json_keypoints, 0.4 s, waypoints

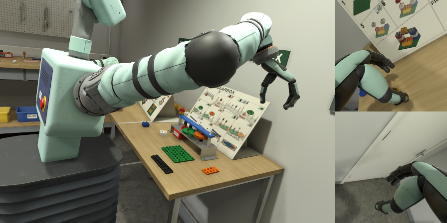R 449 -459 343, 0 0 -100, 51 -86 0, 46, tips 13 10 105, 20 68 106, 5 69 106. L 495 609 97, -1 -1 -100, -100 -9 1, 56, tips 13 -5 104, 20 -74 105, 5 -74 105. Base. Camera -141 -779 466, 56 77 -30, 82 -55 13
{"right": {"points": [448.9, -458.6, 462.9, 432.3, -430.4, 342.9, 465.8, -487.0, 343.0], "thumb": [12.9, 10.1, 104.5], "index": [20.1, 68.3, 105.5], "middle": [5.5, 68.9, 105.6]}, "left": {"points": [496.0, 610.8, 216.8, 457.2, 605.8, 97.1, 533.4, 612.4, 96.6], "thumb": [12.7, -4.7, 104.3], "index": [19.8, -73.7, 105.2], "middle": [5.2, -73.8, 104.8]}, "base": [0.0, 0.0, 0.000]}

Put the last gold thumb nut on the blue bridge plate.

{"right": {"points": [449.1, -458.6, 462.8, 432.2, -430.6, 342.7, 465.8, -487.4, 342.9], "thumb": [12.9, 10.4, 104.5], "index": [20.0, 68.1, 105.5], "middle": [5.5, 69.0, 105.6]}, "left": {"points": [507.7, 673.8, 186.4, 470.1, 663.3, 66.6, 544.4, 683.2, 66.2], "thumb": [12.4, -3.9, 104.3], "index": [19.8, -73.9, 105.2], "middle": [5.2, -74.0, 104.8]}, "base": [0.1, 0.2, 0.001]}
